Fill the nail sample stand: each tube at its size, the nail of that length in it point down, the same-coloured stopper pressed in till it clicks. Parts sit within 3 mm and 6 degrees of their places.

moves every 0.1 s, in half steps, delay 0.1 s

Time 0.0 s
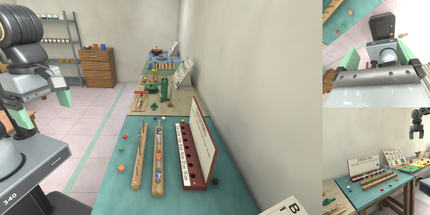C531 R428556330500600500465500406094e345507344

hold
B500500502
B500500508
B500500517
B500500526
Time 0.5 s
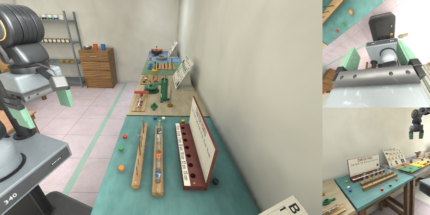C531 R429556332500600500466500406094e345507344

B500500534
B500500541
R499500502 B500500547
B500500553
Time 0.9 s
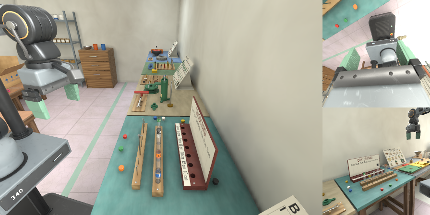C531 R430556342500600500477500403094e345507345

B500500560
B500500566
B500500570
B500500574
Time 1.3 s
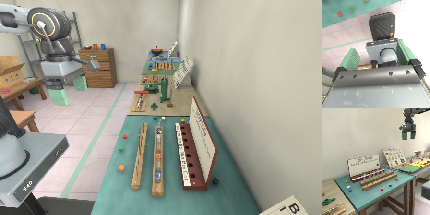C531 R430556357500600500492500400094e346507347

B500500578
B500500580
R499500502 B500500582
B500500583
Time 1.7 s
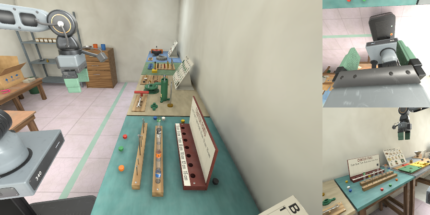C531 R424556381500600500519500402094e346507350

B500500584
B500500583
B500500582
B500500579
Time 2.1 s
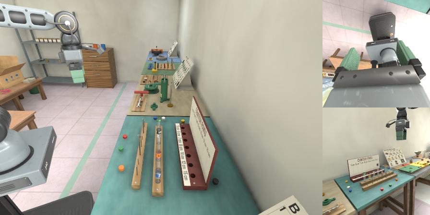C531 R413556403500600500542500409094e345507352

B500500576
B500500572
B500500568
R502500501 B500500562
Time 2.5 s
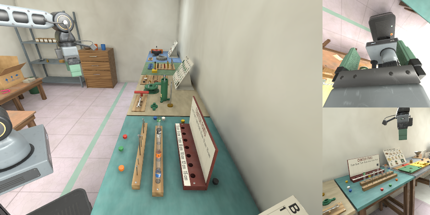C531 R399556419500600500562500421094e344507354

B500500556
R503500499 B500500549
B500500543
B500500535
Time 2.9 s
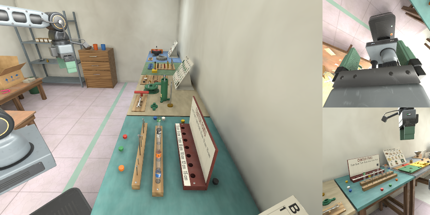C531 R387556428500600500574500433094e343507356

B500500527
B500500519
B500500512
R501500498 B502500504
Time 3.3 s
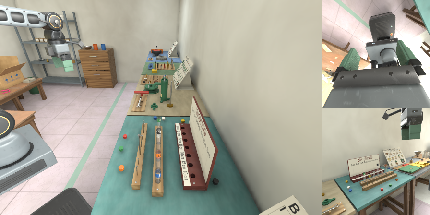C531 R381556432500600500579500438094e343507357

B509500500
R502500501 B521500499
B535500499
B546500500
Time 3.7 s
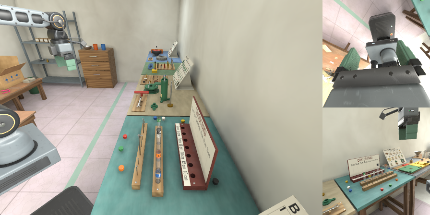C531 R384556436500600500579500439094e345507360

B554500500
B560500500
B562500500
B561500500
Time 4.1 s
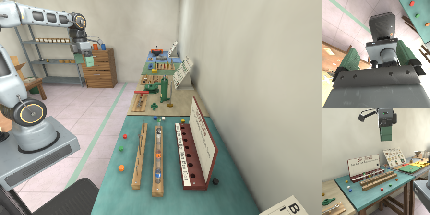C531 R400556456500600500579500439094e359507378

B556500500
B549500500
B538500500
B526500500
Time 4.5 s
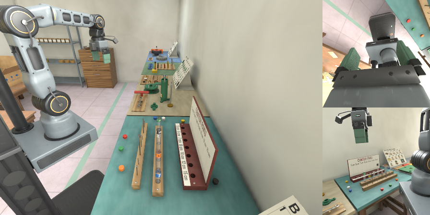C531 R414556474500600500579500439094e374507397

B513500500
B504500497
B499500489
B499500477
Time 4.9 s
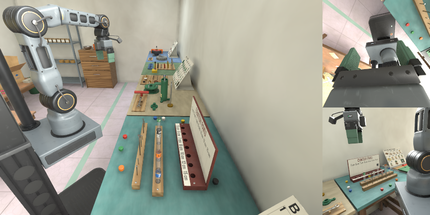C531 R417556478500600500579500438094e379507403

B500500465
R502500501 B500500456
R503500499 B500500448
B500500441
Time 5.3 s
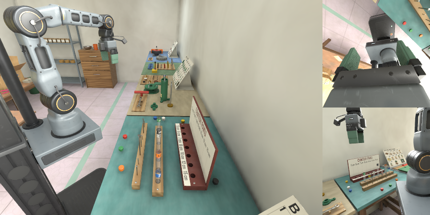C531 R426556472500600500571500430094e379507402

B500500434
B500500429
B500500425
B500500422
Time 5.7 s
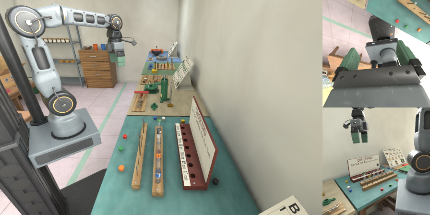C531 R441556459500600500556500417094e380507400

B500500420
B500500419
B500500421
B500500425
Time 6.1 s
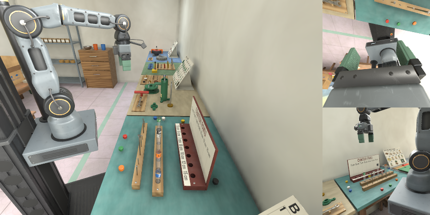C531 R453556444500600500537500407094e381507398

B500500430
B500500435
B500500442
B500500451
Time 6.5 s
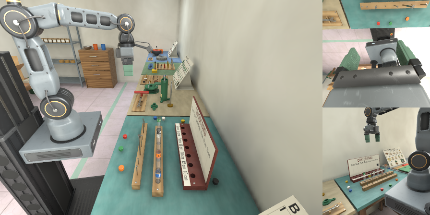C531 R462556423500600500514500401094e382507396

B500500460
B500500470
B500500480
R499500502 B500500491
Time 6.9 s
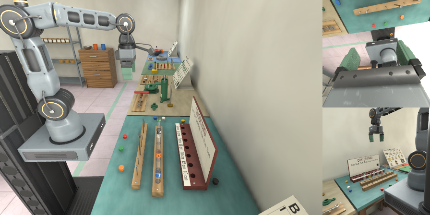C531 R465556413500600500503500400094e382507394

hold
hold
hold
R509506493500500500460
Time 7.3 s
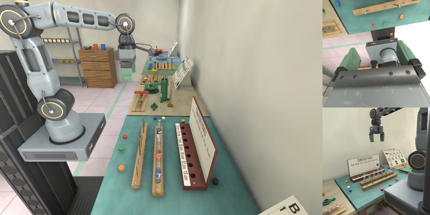C531 R465556412500600500502500400094e382507394

R521518485501500498460
R536542476500500496460
R545564469500500496500
R551578465500500494460
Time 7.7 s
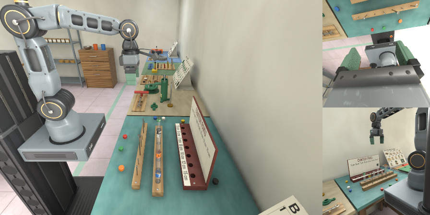C531 R470563408502600500502500400086e385507395

R554582464499502491460
R552582463500502489461
R552582463500500489500
R552580463500500489500
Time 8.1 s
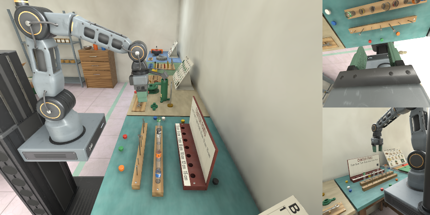C531 R482581400508600501501501400050e395507396

R551580465500502489500
R551584467499502491500
R549586466499500491500
R539584473499500493500
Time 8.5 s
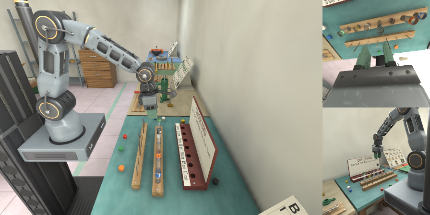C531 R493599393514599501501501400034e409510395

R527578481498500495500
R515566491
R503552497
R498530499501500498500
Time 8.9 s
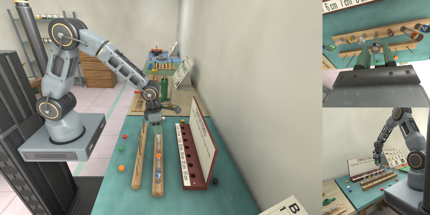C531 R498614390516599500501500400034e421515393

R500512500
hold
hold
hold
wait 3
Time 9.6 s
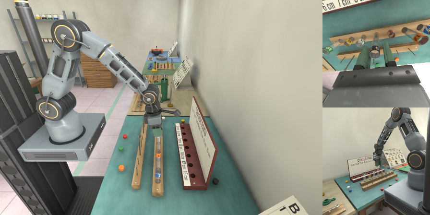C531 R498617390517598500501500400034e423516393

hold
hold
R502498501
R503496503500500500483
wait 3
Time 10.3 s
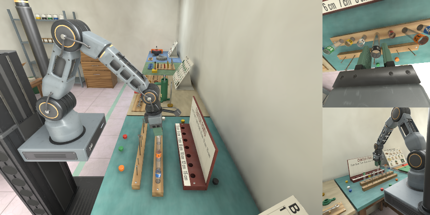C531 R498617390517598500501500400025e423516393

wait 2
R500498500
R500482500
R501466498
R505456493
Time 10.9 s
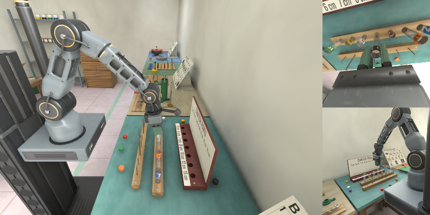C531 R498616390517599500501500400021e422515393

R514456486
R535466467
R558478448
R573488433
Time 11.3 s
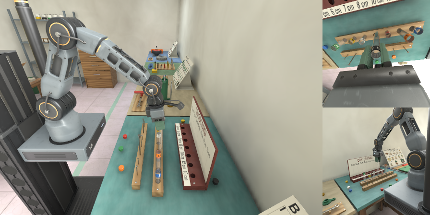C531 R502606386517598500501500400021e421515392

R578492428
R580498427
R581502425
R580508427
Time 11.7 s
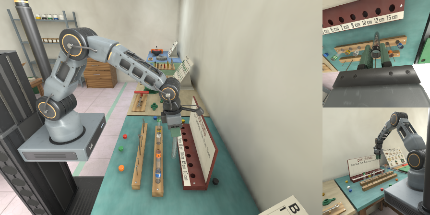C531 R518604371517599501501500400021e433523386

R574512431
R556520448
R538524466
R519518486
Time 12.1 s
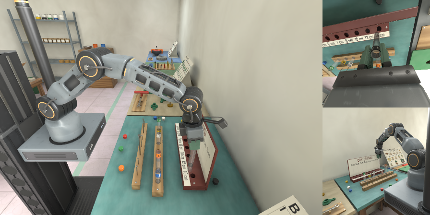C531 R534607357517599501501501400021e446537378

R506510496
hold
hold
hold
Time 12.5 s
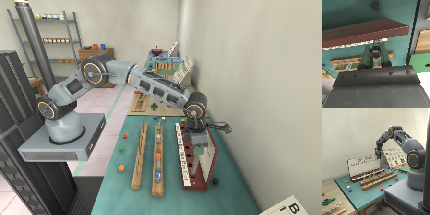C531 R536610355517598500501500400021e448540377

R499502502
R499506502
R500508500
R500510500
R500510500
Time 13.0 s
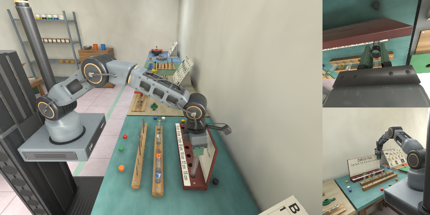C531 R536611355517598500501500400021e448541377

R500512500
R500512500
R500512500
R500510500
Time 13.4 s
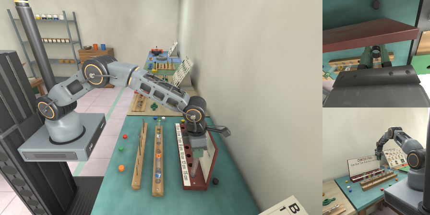C531 R536613355517598500501500400021e449541377

R500510500
R500512500
R500510500
hold
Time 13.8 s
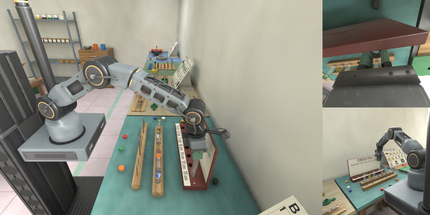C531 R536616355517598500501500400021e449542377

hold
R500500500500500500510
hold
hold
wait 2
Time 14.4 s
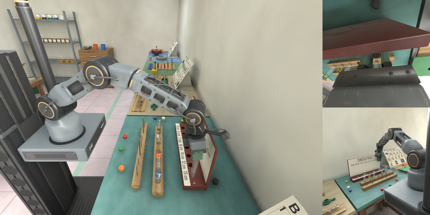C531 R536617355517598500501500400022e450542377

hold
R500498500
R500486500
R500472500
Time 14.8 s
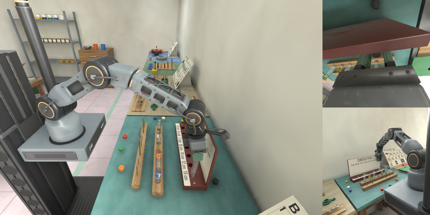C531 R536616355517598500501500400031e450542377

R492464503500500500497
R484464506
R460470518
R434482529
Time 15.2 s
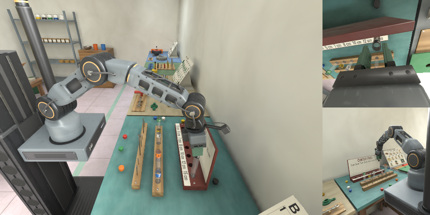C531 R535610356517598500501500400031e447538377

R416490536
R408496540
R404498542
R404496544
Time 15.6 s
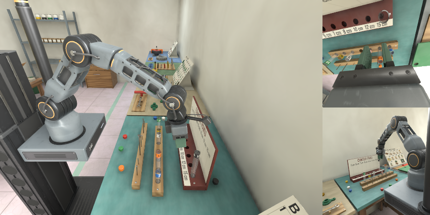C531 R520607362518598500501500400028e434524382

R405496545
R407498546
R407506546
R406514543
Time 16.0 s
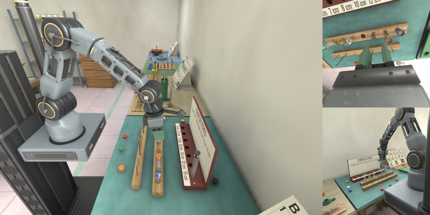C531 R497606373518598500501500400028e417513388

R415522538
R427528535
R452534521
R478538510
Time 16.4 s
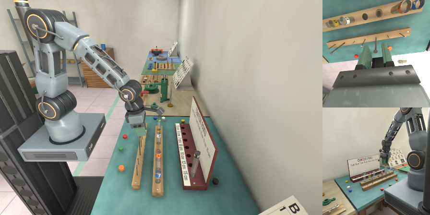C531 R479611381518598500501500400028e405509392

R495530502
R500514500
hold
hold
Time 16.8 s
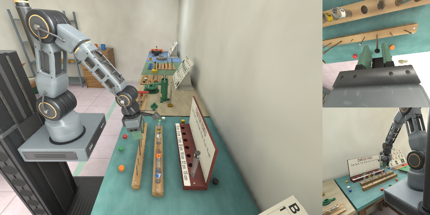C531 R476617383517598500501500400028e406509392

R502500501500500500480
hold
R500500500
hold
hold
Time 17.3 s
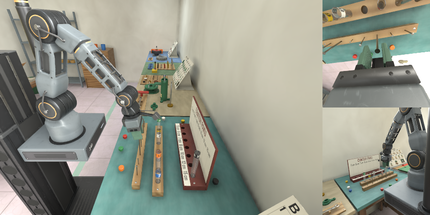C531 R476617383517598500501500400025e406509392

hold
hold
hold
hold
R500486500
